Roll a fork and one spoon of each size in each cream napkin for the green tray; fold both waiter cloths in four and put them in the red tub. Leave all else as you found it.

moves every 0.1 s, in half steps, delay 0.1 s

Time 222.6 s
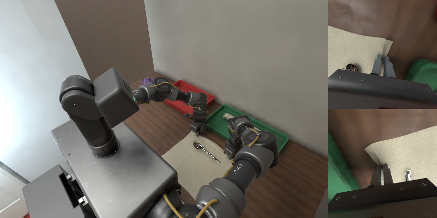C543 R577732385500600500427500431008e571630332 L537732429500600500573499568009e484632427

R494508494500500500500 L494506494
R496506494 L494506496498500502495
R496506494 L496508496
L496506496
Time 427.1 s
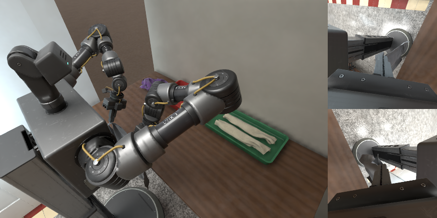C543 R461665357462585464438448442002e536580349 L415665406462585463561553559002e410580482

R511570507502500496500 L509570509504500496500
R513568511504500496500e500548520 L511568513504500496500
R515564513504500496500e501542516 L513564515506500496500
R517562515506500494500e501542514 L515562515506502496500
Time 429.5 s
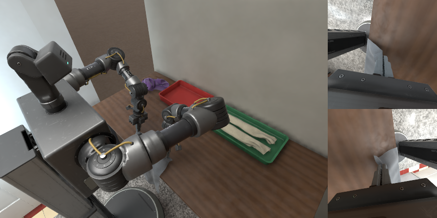C543 R486714381481597482430474434002e535611359 L440714429481597482570526566002e420611480

hold
hold
hold
hold
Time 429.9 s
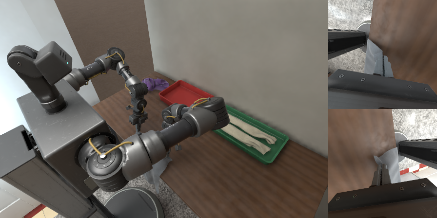C543 R485714381481597483430475434002e535611359 L439714429481597482570526566002e420611480

hold
hold
hold
hold
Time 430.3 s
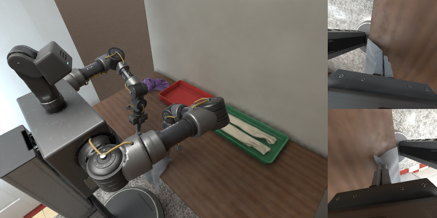C543 R485714381481597483430475434002e535611359 L440714429481597482570526566002e420611480

hold
hold
hold
hold
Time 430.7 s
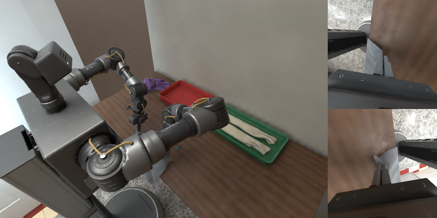C543 R485714381481597483430475434002e535611359 L440714429481597482570526566002e420611480

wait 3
R502500500
R506500504500500498500 L504500504502500500500
R511500509502500498500 L511500509502500498500
R519500517502500496500 L519500519504500498500
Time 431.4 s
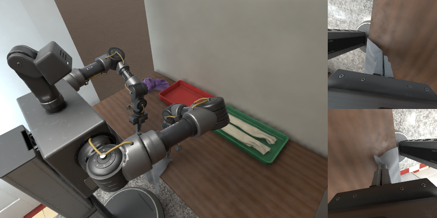C543 R486714381482597483429475434002e535611359 L440714430482597483570525566002e420611480

R528502526504500496500 L526502526504500496500
R535502534504500496500e497490508 L535502534506500496500
R541504537506500494500e497490508 L539504539506500494500
R543502541506500494500e497492508 L543504543508500493500
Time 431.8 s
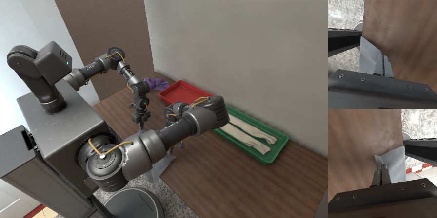C543 R491714386484598485429478433002e534610359 L445714435484598485571522567002e421610480

R543504541506500494500e497496508 L543504543508500493500
R543504541506500494500e495494508 L545502543508500493500e511490491
R545504541508500493500 L545502543506500494500e512488493
R545502541508500493500 L543502543506500494500
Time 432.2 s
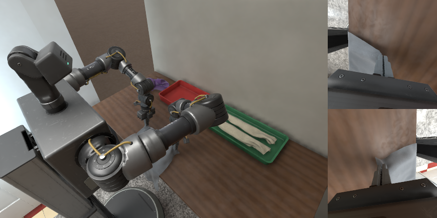C543 R499715394488599488428483432002e534609361 L454715443488599489572516568002e422609479

R543502541506500494500 L543504541506500494500
R543500543505500492500 L545500543507500491500
R543498543507500491500 L543500543507500491500
R543496541507500491500 L543496543509500491500
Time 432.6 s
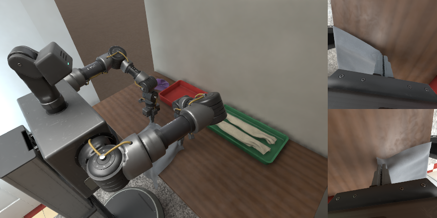C543 R508715402492599492428489432002e532608362 L462715450492599492572511568002e424608477

R545494541509500491500 L543494541509500491500
R545492541509500489500e491486513 L543490541509500491500
R545490541509502489500 L543490541509500491500
R543490543507500489500 L543490543509500491500
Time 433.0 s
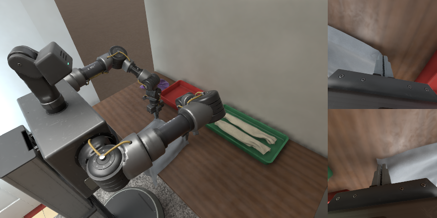C543 R516714410498600498427497431002e531607364 L470714458497600498573504569002e425607476

R543490541507500491500 L543490543509500491500
R541488539509500491500 L541488541509500491500
R543484537509500489500 L541484539509500489500e508486493
R539478533509500489500 L537478535509500489500
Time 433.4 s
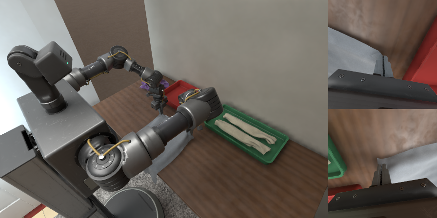C543 R524712417503600503427504432002e530606366 L478712466503600503573496569002e427607475

R536472531509500489500 L535472534511500489500
R532466530511500489500 L530466530511500489500
R530462530511500487500 L530462528511500487500
R528460526511500487500 L528460528511500487500
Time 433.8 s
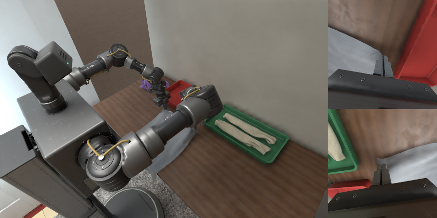C543 R530707423510599509428514432002e529603366 L485707472510599510572486568002e428603474

R528460526511500487500 L528460528511500489500
R528460524511500487500 L526458526511500489500
R526460524511500489500 L524458524511500489500
R524456520509500489500e505484490 L522458520511500489500e490484507
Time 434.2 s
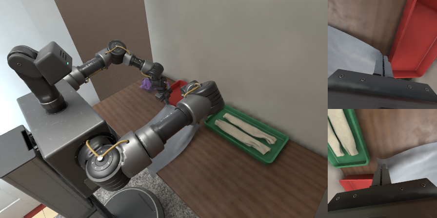C543 R536699428518597516429524433002e530599366 L490699477517597516571476567002e427599474

R519454519509500491500 L519456519509500491500e488484507
R515454515507500491500 L515454515509500491500e488482507
R513454513507500491500 L511452513507500491500
R513452511507500491500 L511452511507500491500
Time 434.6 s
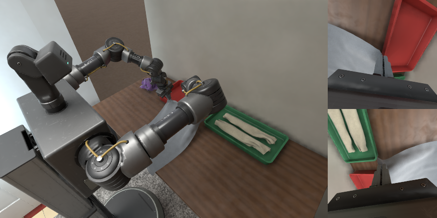C543 R539691432523595522431532435002e531595364 L494691480523595522569468565002e425595475

R513452509507502491500 L511452511507500491500
R511458507507502491500 L511458509508498493500
R511462509506500494500 L511462509508498493500
R507474508504500496500 L507472508
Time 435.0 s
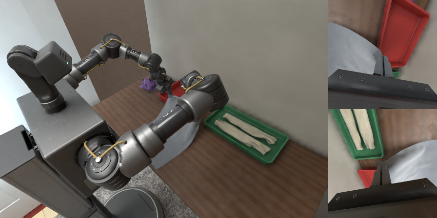C543 R541682433528592526433539437002e531590362 L496682482528592526567461564002e423590476

R504480506502500496500 L504482506504500498500
R502490502502500498500 L502490504
L500496502
hold
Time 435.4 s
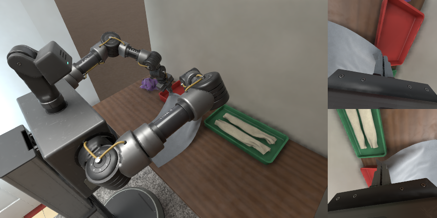C543 R542679434530591528433541438002e531588362 L496679483529591528566459563002e423588476

hold
hold
hold
hold
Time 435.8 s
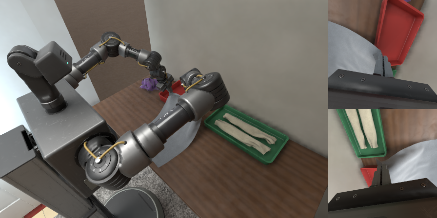C543 R542679434530591528433541438002e531588361 L497679483529591528566459563002e423588476

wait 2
R502494500 L500494500
R502488502500500498500 L500488502
R504476506502500498500 L502476502502502498500
R507470508502500498500 L504470504
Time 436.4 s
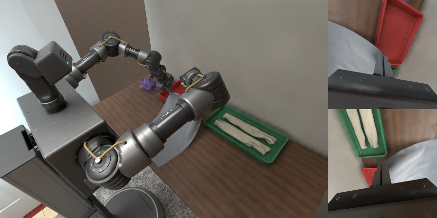C543 R543678435530591528434541438002e531587361 L497678483529591528566459563002e423588476

R509464507502500498500 L504462504502500496500
R511460507502500498500 L506460504502500498500e496472494
R511460507502500498500 L504458504502500498500e494470494
R509458507502500496500 L504460502502502498500e496474494
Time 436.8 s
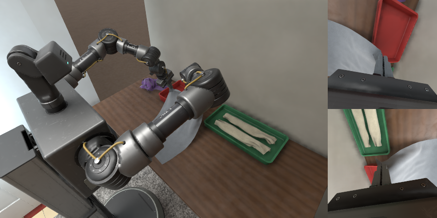C543 R544671436531590529434543438002e530584361 L498671484531590529566457562002e421584476

R506458506 L502458502502500498500e492474497
R504458506502500498500 L500460502502500498500e494474494
R504460504 L498460500502500498500
R504464504502502498500 L500464500
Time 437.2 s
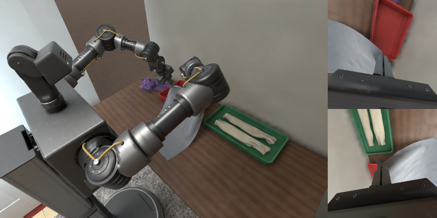C543 R545664438532590530435544438002e529580360 L498663484533590530565456561002e420579475

R502470502 L500468500
R502480502 L500478500502500500500
R502490500
R500496500
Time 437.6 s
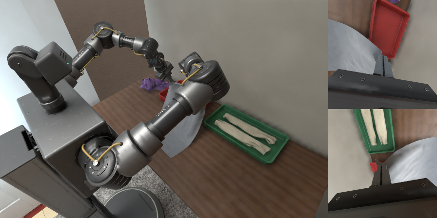C543 R546659438533589531435545439002e528577359 L498658484533589531565455561002e419575474

hold
hold
hold
hold
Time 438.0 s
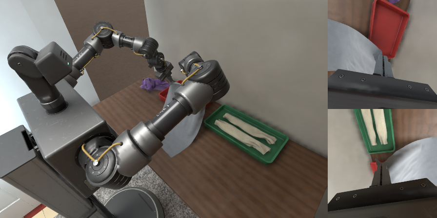C543 R546658438533589531435545439002e528576359 L498658484533589531565455561002e419575474

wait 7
R498504498e498496500 L498506502
R496510498502502500500e498498502 L498514502
R490518497502504502500 L494528504502504502500
R486526497 L492538505
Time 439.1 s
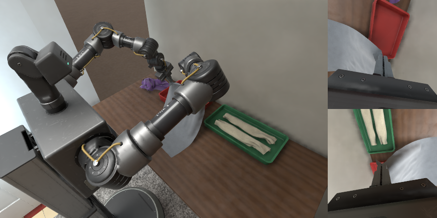C543 R545659438533589531435545439002e528576359 L498659484533589531565455561002e419576474

R480534496500506504500 L490550507502506504500
R480538496502508504500 L490554507502506504500
R478538496502508504500 L491556509502508504500
R478538496502508504500 L488556507502508502500
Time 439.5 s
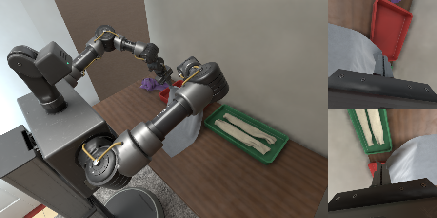C543 R542665437533589531432545442002e529579360 L497668485532589531568455558002e419581476

R475538494502506502500 L486554505502506502500
R473536490502506502500 L484550501502506504500e500522506
R469534484500504502500 L479542494
R466530478 L477534486
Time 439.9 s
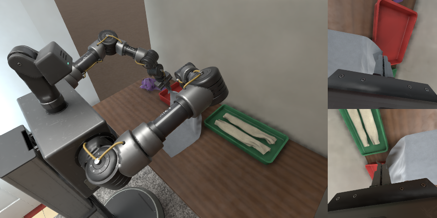C543 R538672436532590531428544446002e529584362 L494678487532590530572456554002e419587478

R462530471500502502500 L472530480
R462528469 L468526478498500502500
R460528469498500502500 L466526476
R460528469e498504504 L468524476
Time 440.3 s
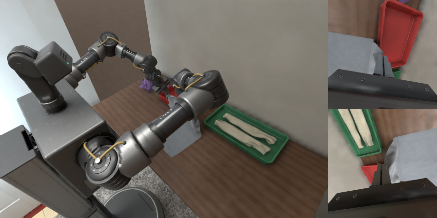C543 R531678432532590530427544447002e530586361 L490684483532590530573457553002e418589479

R460528469 L468526476
R460530469 L468526476
R462532469 L468528476
R462534471 L468528476498502502500
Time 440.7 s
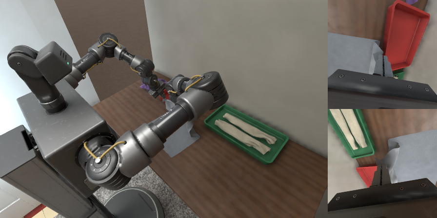C543 R523683426531590530427543447002e530588362 L484689479531590530573457554002e416591481

R464536473498500502500 L468530478e496510504
R464536475 L470530478
R464536473 L470532478
R464536473 L470532476
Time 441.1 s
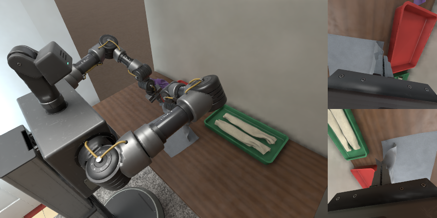C543 R517689421530591529427542446002e530592364 L478694475531591529574458553002e416594482

R464538473 L468532476
R464538473 L468532478
R464538473498502500500 L470532478e496534506
R464538473e486524521 L470532478498500502500e489546511
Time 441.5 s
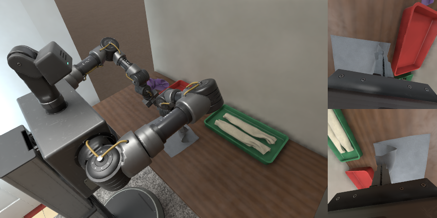C543 R511696417530591529427542446002e529598367 L473699471531591529574458553002e415598483

R466538474e486526521 L470532476e490542507
R466540472e485530517 L470534478
R466542474e487536517 L470536478
R466542474e485538519 L470536478
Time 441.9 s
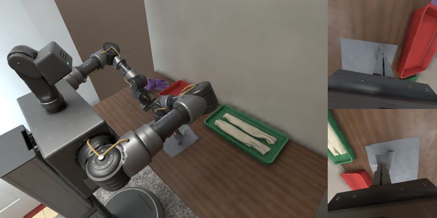C543 R503704411530591528426541446002e526603371 L467707466530591528574459554002e414605484

R468542476e485538517 L470538478
R468544476e483542517 L470542478e498542500
R470542476500500502500e483542517 L472540480e490552503
R470542476 L472536480e484560505
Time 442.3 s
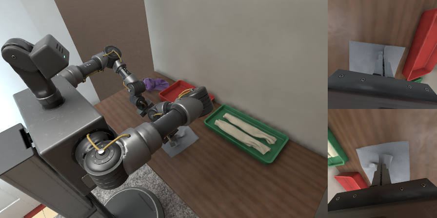C543 R497712407530591528426541447002e523611374 L461714462530591528574459554002e414611484

R472536478 L475532484
R474534480 L477530484
R479528482 L481526485
R485520487 L487518489
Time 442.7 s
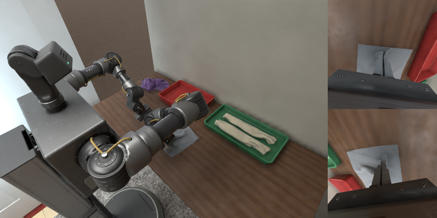C543 R492719403529591528426540446002e520618377 L457720459530591528574460554002e412620485

R494510494
hold
hold
hold
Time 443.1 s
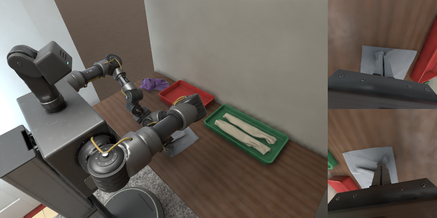C543 R490722401529591528426540446002e518621377 L455723458530591528574459554002e411622484

hold
R500504498498500500500 L496504498
R498508498496500502500 L494508496498500502500
R498514496494500502500 L489514493496500504500
R498516496494500504500 L487516493494500506500
R498520496494500506500 L485518491494500506500
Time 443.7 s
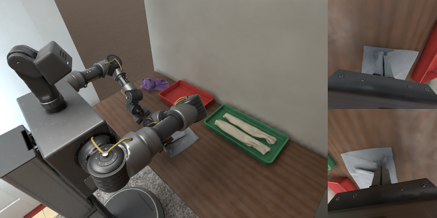C543 R490724401528592526426539446002e519622377 L454724457529592527574461554002e411623484

R498520496494500506500e516524479 L487518493495500508500
R498520496493500509500e518526475 L489518493493500509500
R498518496491500509500e518526475 L491518493491500509500
R500514498493500509500 L494514494493500509500
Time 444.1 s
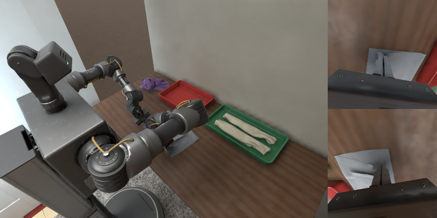C543 R489727400524594523424533444002e521626374 L452727455524594523576467556002e411625484

R498512498494500506500 L496512498494500506500
hold
hold
L498500500
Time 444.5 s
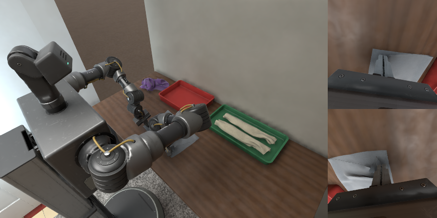C543 R489730400520596519423528443002e523628371 L451730455520596519577472557002e410626484

hold
hold
R502500498500500500509 L500500500500500502510
R502500498498500500516 L500498500498500502516
R502498498
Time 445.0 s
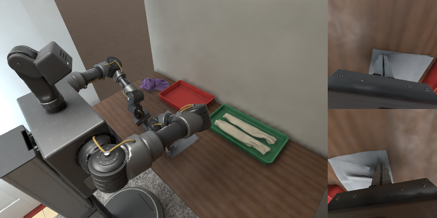C543 R489730400520596519423528443010e523628371 L451730455520596519578473557002e410626485

R500496500498502502508 L500496500498500502520
R500496500498502502500 L500496498498500502500
R502496500496500504504 L500494498498500502503
R502492498496500504500 L500492498496500504500
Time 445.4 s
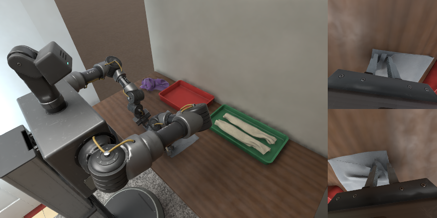C543 R489729400519597517422526443029e524627370 L451729455519597518578475557029e410625485

R504486496494500506503 L500486500494500506503
R503478492493500509500 L500478500491500509500
R505470490489500511500 L498470498489500511500
R505464492489500511500 L502464496489500513500
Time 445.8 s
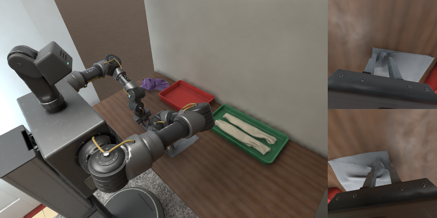C543 R490726399515598514421520442032e526625369 L451726455514598514579480558032e410623485

R508462497489500511500 L506460494489500513500
R508462503489500511500 L512456493491500511500
R511462507489500511500 L515454491491500511500e518456495
R511462509491500511500 L517452491491500511500
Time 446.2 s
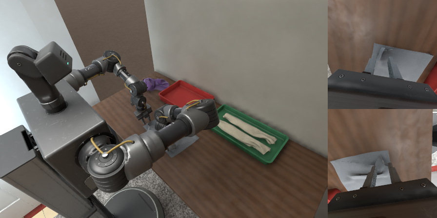C543 R491719398508600506420510441032e529619366 L452719453507600507580490559032e411617485

R513462509491500511500 L517452491491500511500
R511468507493500509500 L513460491491500509500
R506474506494500506500 L512470493492500507500
R502488502 L506484496
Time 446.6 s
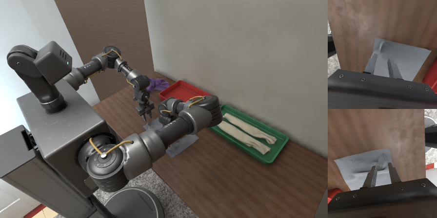C543 R493713400502600501420503440032e531613364 L455711452501600502580498559032e414610484

R500494502498500502500
hold
hold
hold
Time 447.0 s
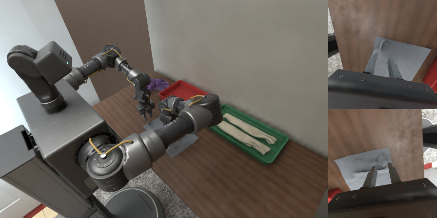C543 R493711400500600500420500440032e531612364 L455709451500600500580500560032e415608484

hold
hold
L500502500
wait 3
B501500500
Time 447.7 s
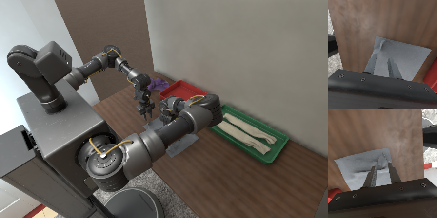C543 R493712400500600500420500440032e531612364 L455709451500600500580500560032e415609484

B509500500
B523500500
L504502504 B536500500
B539500500
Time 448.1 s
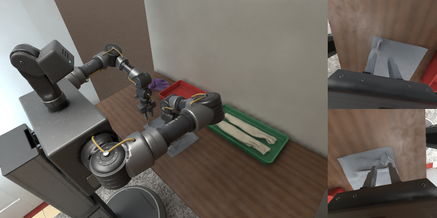C543 R497711403501600500420501440032e534612367 L459708455500600500580499560032e417609487

B531500500
B516500499
hold
hold
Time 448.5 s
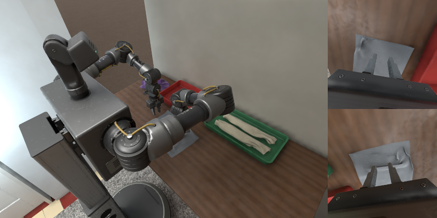C543 R507712413499600499420499440032e543612375 L470710465499600499580502560032e427609495

hold
hold
hold
hold
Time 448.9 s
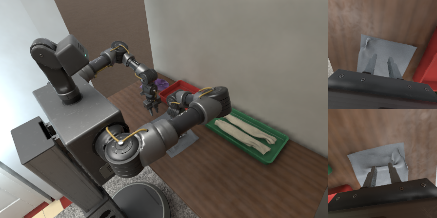C543 R504710410501600500420501440032e543612375 L466708461501600501580499559032e426608495

hold
hold
hold
hold
